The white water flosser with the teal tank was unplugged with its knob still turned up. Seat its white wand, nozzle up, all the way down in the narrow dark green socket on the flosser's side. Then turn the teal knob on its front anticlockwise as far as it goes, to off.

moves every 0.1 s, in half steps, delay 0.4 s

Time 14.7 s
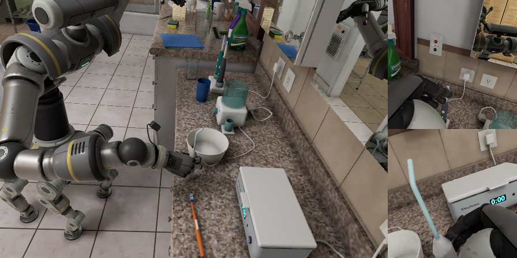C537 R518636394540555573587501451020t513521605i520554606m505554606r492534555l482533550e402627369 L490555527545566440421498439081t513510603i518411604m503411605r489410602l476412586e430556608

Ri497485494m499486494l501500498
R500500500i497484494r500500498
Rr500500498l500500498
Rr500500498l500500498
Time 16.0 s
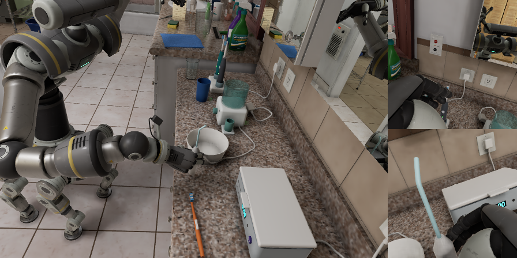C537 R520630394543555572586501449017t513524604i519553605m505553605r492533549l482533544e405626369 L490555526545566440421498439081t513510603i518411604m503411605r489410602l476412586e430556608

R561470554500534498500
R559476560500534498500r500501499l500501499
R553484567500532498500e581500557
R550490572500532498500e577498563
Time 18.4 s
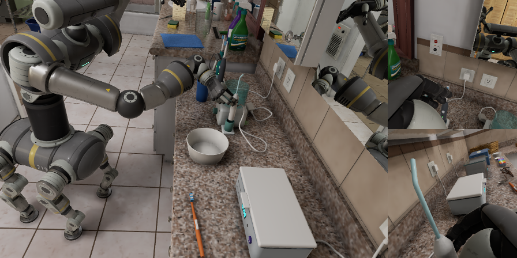C537 R555620461585553497496500400017t513524604i519553605m505553605r492536547l482535543e464618433 L490555527545566440421498439081t513510603i518411604m503411605r489410602l476412586e430556608

R500510502e501496496
R500514500e500500498
R500512500e499498496
R500510500e499498498
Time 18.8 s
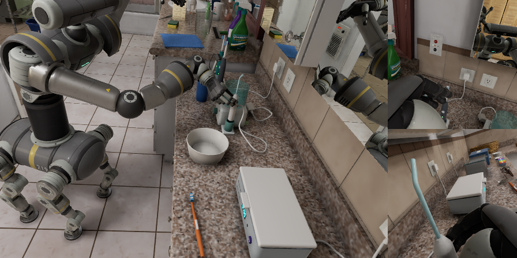C537 R555621461585553497496500400017t513524604i519553605m505553605r492536547l482535543e464618433 L490555527545566440421498439081t513510603i518411604m503411605r489410602l476412586e430556608

R500510500e499500498
R500514498e500500498
R500514498e501500496
R500512500e500500498
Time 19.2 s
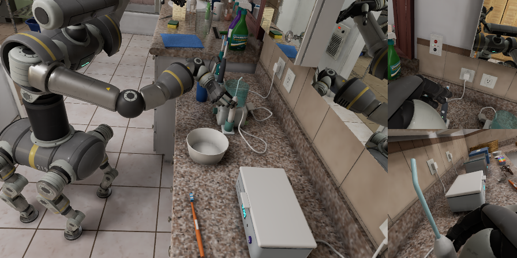C537 R555624461585553497496500400017t513524604i519553605m505553605r492536547l482535543e464617432 L490555527545566440421498439081t513510603i518411604m503411605r489410602l476412586e430556608

R500510500e500500498
R500510500e500500498
R500512500e500500498
R500512500e500498498
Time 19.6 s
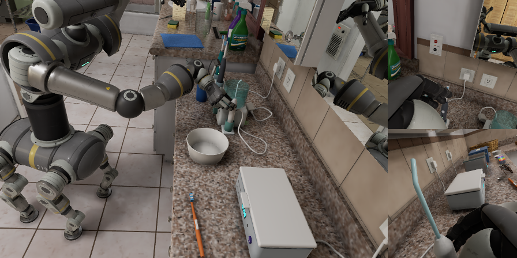C537 R555626461585553497496500400017t513524604i519553605m505553605r492536547l482535543e464617432 L490555526545566440421498439081t513510603i518411604m503411605r489410602l476412586e430556608

R500512500e500498498
R500510500
R500512500
R500512500e500498500
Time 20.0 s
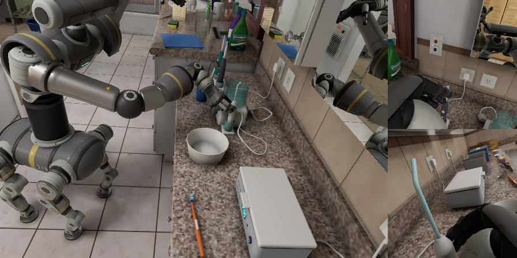C537 R555629461585553497496500400017t513524604i519553605m505553605r492536547l482535543e464617431 L490555527545566440421498439081t513510603i518411604m503411605r489410602l476412586e430556608

R500510500e500496498
R500504500
R500504500
hold
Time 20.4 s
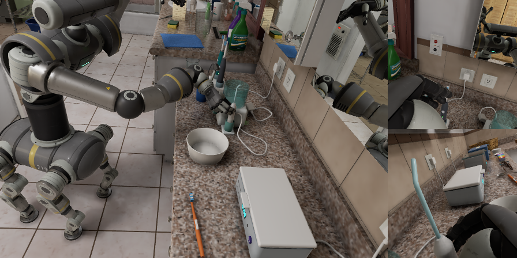C537 R555631461585553497496500400017t513524604i519553605m505553605r492536547l482535543e464617431 L490555527545566440421498439081t513510603i518411604m503411605r489410602l476412586e430556608

hold
hold
hold
Rt502522492i499488496m500490496
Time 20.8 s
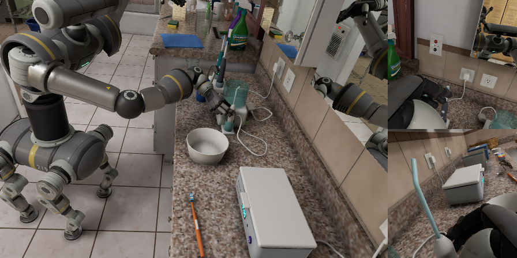C537 R555633461585553497496500400017t513524604i519553605m505553605r492536547l482535543e464617431 L490555527545566440421498439081t513510603i518411604m503411605r489410602l476412586e430556608

Rt500508498i500496499m500496499
Rt500499500i500501500m499500500
Rm500501500
Ri499501500
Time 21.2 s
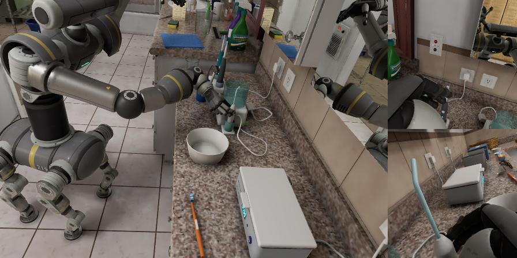C537 R555633461585553497496500400017t513524604i519553605m505553605r492536547l482535543e464617431 L490555527545566440421498439081t513510603i518411604m503411605r489410602l476412586e430556608

Rt500500499i500501500m500501500
Rt500498500i500503500m500503500
Rt500494500i500506500m500507500r500499502l500499502
Rt500492500i500509500m500510500r500499503l500499503
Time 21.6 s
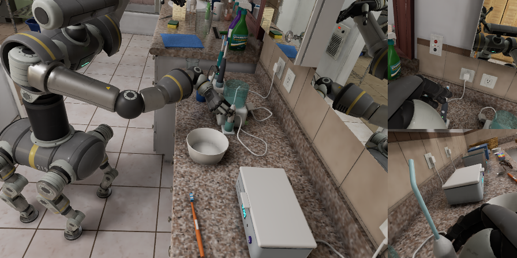C537 R555633461585553497496500400021t513521605i520555606m505554605r492536547l482535543e464617431 L490555527545566440421498439081t513510603i518411604m503411605r489410602l476412586e430556608

Rr500497504l501498503
Rr500499505l501499504
Rt500499500l500500503
Rr500501503l500500503
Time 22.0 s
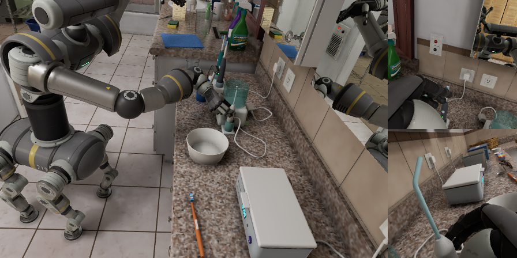C537 R555633461585553497496500400029t513518604i519559606m505559605r492535548l482534544e464617431 L490555527545566440421498439081t513510603i518411604m503411605r489410602l476412586e430556608

Rr500500502
hold
Rr500500501l500500501
Rr500500501
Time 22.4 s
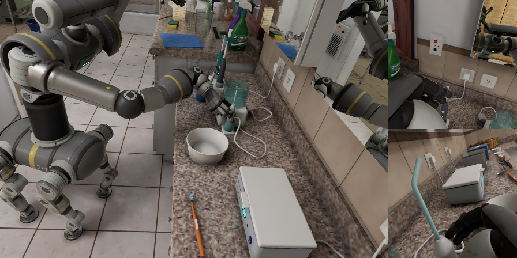C537 R555633461585553497496500400040t512513604i519565606m505565605r492534553l482533548e464617431 L490555527545566440421498439081t513510603i518411604m503411605r489410602l476412586e430556608

R498500501t500499500i500502500m500502500
R485496502t500496500i500505500m500505500
R470492503
R454488509504500501500
R446486517510500500500e493506478
R454488528520498501500e493508486
R468494531531498501500t500502500i500499500m500498500e495514495
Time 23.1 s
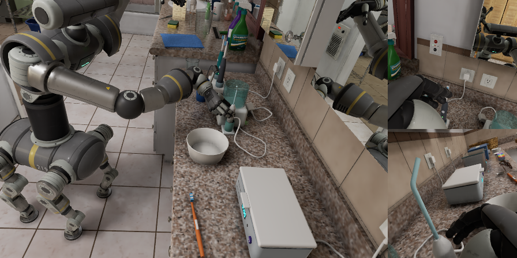C537 R554632461585553497496500400043t512512604i519567606m505568605r492534555l482533550e464617430 L490555527545566440421498439081t513510603i518411604m503411605r489410602l476412586e430556608

R471498534535498500500t500505500e494520500
R470502536535496500500t501514499i500494500m500494499r500500499l501500499e494524500
R470504536533496500500t500501500i500498500m500498500r500499500l501500500
R473512534533498500500t500497500r500500501
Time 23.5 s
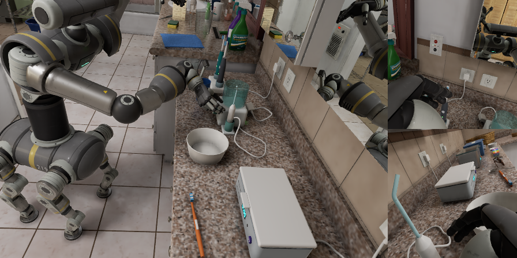C537 R544629465585553502497508400048t512509604i520570606m505570605r492534555l482533550e462619426 L490555527545566440421498439081t513510603i518411604m503411605r489410602l476412586e430556608

R478518532533498500500r500500501
R480524530535496500500
R485530525535496500500
R491536520533496502500
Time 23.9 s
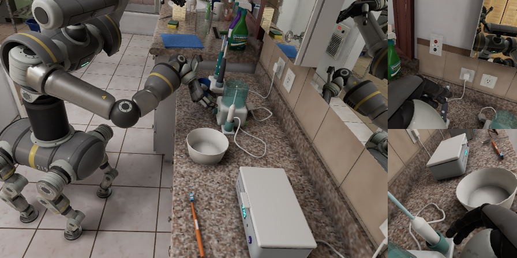C537 R537630473584551517499533405035t513518604i519566606m505566605r492534555l482533550e461624426 L490555527545566440421498439081t513510603i518411604m503411605r489410602l476412586e430556608

R496542516533496502500e469560507
R500546510533498500500e465566510
R501546504531498500500e463560507
R504542499527498499500e467548502
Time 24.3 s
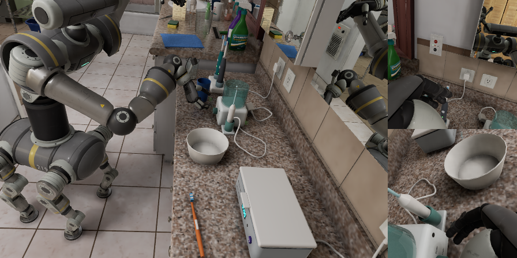C537 R533634480583546531501555417042t512512604i520567606m505567605r492534556l482533550e458633427 L490555527545566440421498439081t513510603i518411604m503411605r489410602l476412586e430556608

R504532499521498499500
R502522499514498501500
R502512500
R500504500502500500500
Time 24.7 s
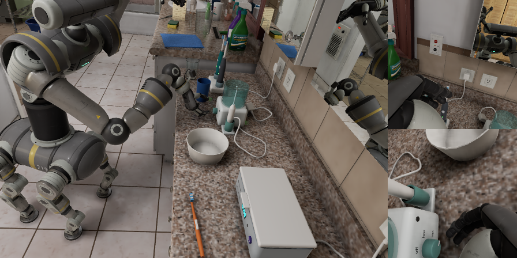C537 R533643483582537543502574432042t512512604i520567606m505567605r492534556l482533550e451645428 L490555527545566440421498439081t513510603i518411604m503411605r489410602l476412586e430556608

hold
hold
R511500499t500501500i500498500m500499500
R523500500
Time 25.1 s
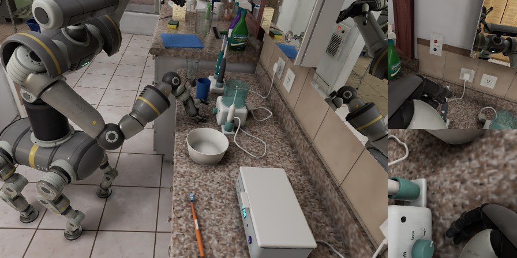C537 R533648483582532548503581441042t512512604i520567606m505567605r492534556l482533550e447650428 L490555527545566440421498439081t513510603i518411604m503411605r489410602l476412586e430556608

R531500501
R530498503
R526498502
R518500500
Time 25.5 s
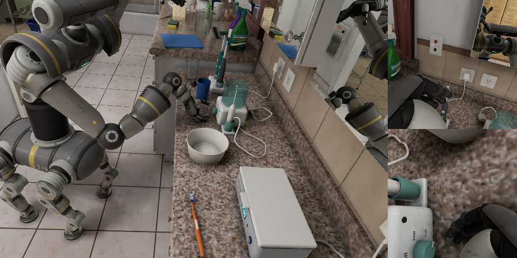C537 R535648482582532548502581441041t513512604i519566606m505566605r492534556l482533550e447650428 L490555527545566440421498439081t513510603i518411604m503411605r489410602l476412586e430556608

R510500500
hold
hold
Rt500502500i501498500m500498500
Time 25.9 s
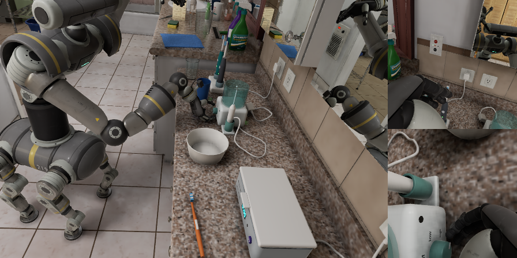C537 R541648483582532548502581441040t513513604i519565606m505566605r492534556l482533550e450647431 L490555527545566440421498439081t513510603i518411604m503411605r489410602l476412586e430556608

Rt500505500i501495500m500495500
Rm500495500
Rt500504500i500494500m500495500
Rt500504500i500494500m500495500
Ri500494500m500495500
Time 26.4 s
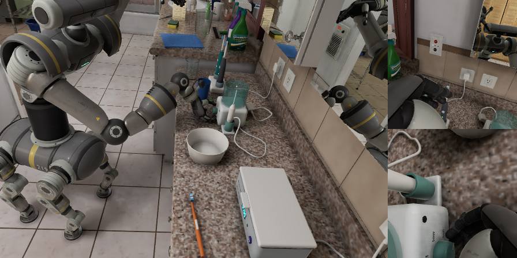C537 R541648483582532548502581441039t513514604i520565606m505565605r492534556l482533550e450647431 L490555527545566440421498439081t513510603i518411604m503411605r489410602l476412586e430556608

Rt500503500i500494500m500495500
Rt500503500i500493499m500495500
Rt500504500i500499499m500499500
Rt500505499i499495499m500497499r500500499
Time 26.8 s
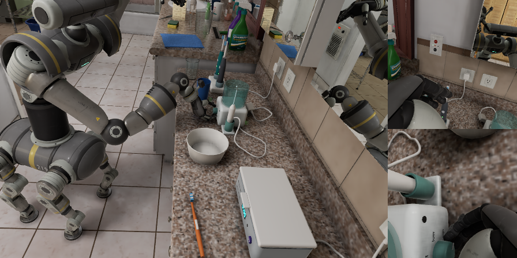C537 R541648483582532548502581441027t513519604i520558606m505558605r492534556l482533550e450647431 L490555527545566440421498439081t513510603i518411604m503411605r489410602l476412586e430556608

Rt501516495i499490497m500492496r500500498l500500498
Rt503526491i498484495m500486494r500500497
R500500500498500500500t503524491m500487494l500500498
R500498500490500500500t503525490i498484494m499487494r500500498l500500498
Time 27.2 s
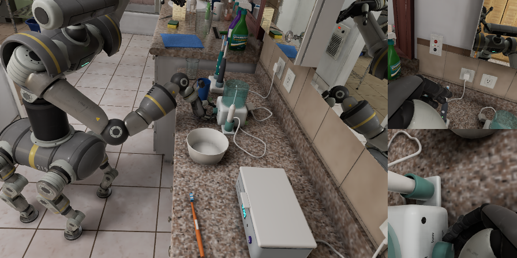C537 R541648483582532548502581441023t513520605i520556606m505556606r492534556l482533550e450647431 L490555527545566440421498439081t513510603i518411604m503411605r489410602l476412586e430556608

R500498502480500499500t503526490i497483494m499487494r500500498
R501498502470500497500r500500498l501500498
R501496502466500498500t502525490r500500498e517474504
R501496502465500500500e523462498
R501498502463500499500r500500498l500500498e526456496
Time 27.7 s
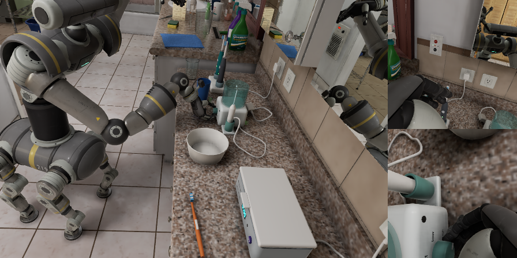C537 R541648483582534547502579439019t513523604i520556606m505555605r492534553l482533548e451647431 L490555527545566440421498439081t513510603i518411604m503411605r489410602l476412586e430556608

R500498502463500499500e525454498
R500498502463500499500t499524490i499481493r500501498e524456502
R500498502465500500500
R500498502465500500500t499521492i499483494m500488494l500501499
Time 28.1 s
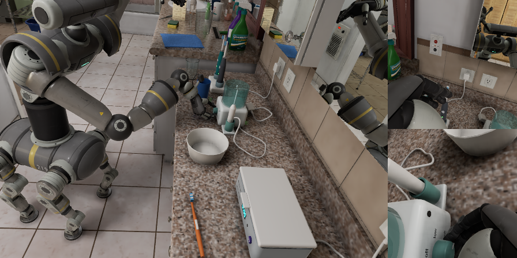C537 R541648483582542538504563422019t515524604i519557606m505555605r492533551l483533546e454641432 L490555527545566440421498439081t513510603i518411604m503411605r489410602l476412586e430556608

R499496504466500498500t500522492r499501499
R501496504464500497500t501525490i497483494m499487494
R501498504463500499500l500501499
R501498504465500500500r500501499
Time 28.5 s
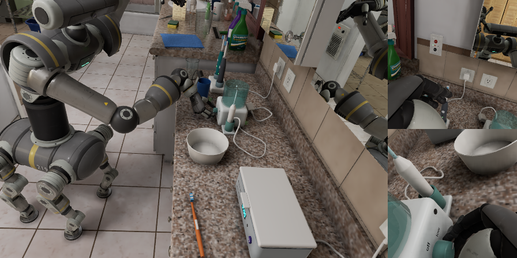C537 R541648483583550526504540408019t513523604i520556606m505554605r492534549l482533544e459633432 L490555527545566440421498439081t513510603i518411604m503411605r489410602l476412586e430556608

R499500504466500498500
R499498504466500498500
R499498504467500498500
R500500502473500500500t502520494i499488497m500490496
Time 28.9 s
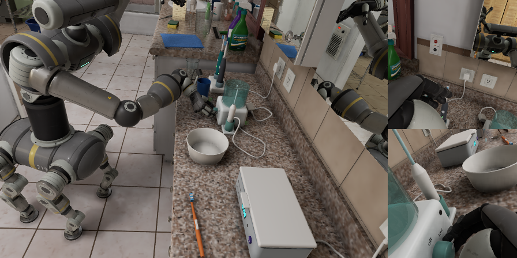C537 R541648483583554512504515401019t512523604i520555605m505554605r491535548l482534543e461630437 L490555527545566440421498439081t513510603i518411604m503411605r489410602l476412586e430556608

R501500502485500500500t501507498i500496499m500497499
Rt500500499i500501500m500501500
R500500500t499500500
Rt499500500i500501500m500501500
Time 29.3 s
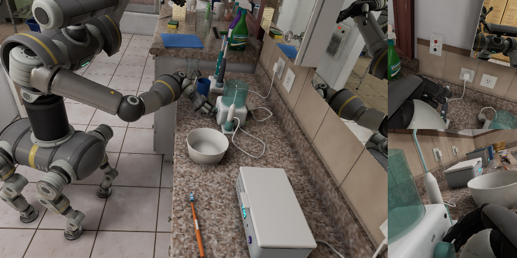C537 R541648484584554498504490401019t511522604i519555605m504554605r492536547l482535543e462628442 L490555527545566440421498439081t513510603i518411604m503411605r489410602l476412586e430556608

Rt499500500i500501500
R500500500t500498500i500503500m500503500
Rt501494500i500507500m500508500r500500501l500499502
Rt501492500i500510499m501510499r500499503
